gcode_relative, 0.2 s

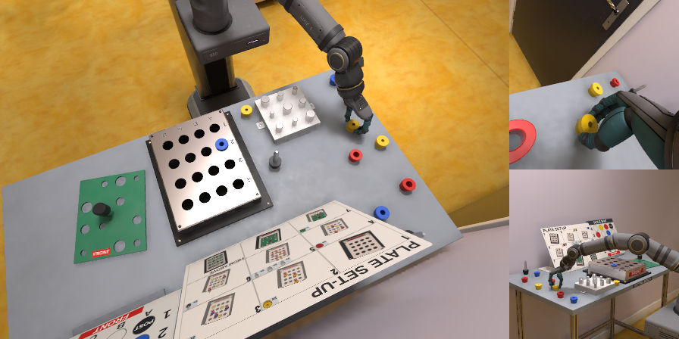R 665 232 14, 0 0 -100, 96 27 0, 27, tips 12 20 104, 18 60 105, 3 60 104. Base. Camera 926 -187 660, -35 13 -93, 39 92 -1

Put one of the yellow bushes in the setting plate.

G91 G1 X-1.3 Y-11.4 Z20.8 A0.2 B0.0 C-0.7 S12.9
